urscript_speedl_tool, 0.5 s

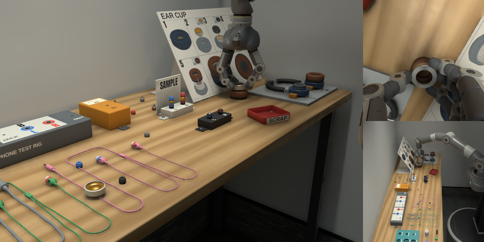R 183 274 1125, 0 100 0, -93 0 37, 45, tips 0 -34 175, 30 18 178, 0 34 178, -30 16 177. Camera 326, 0 34 94, 100 0 0

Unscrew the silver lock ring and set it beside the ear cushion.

speedl(in_tool([0.000, 0.001, 0.008, 0.00, 0.00, 0.00]), a=5)
rq_move(162)
set_thumb([0.000, -0.034, 0.006])
set_index([0.000, 0.024, 0.004])
set_middle([0.000, 0.032, 0.005])
set_ring([0.000, 0.024, 0.004])
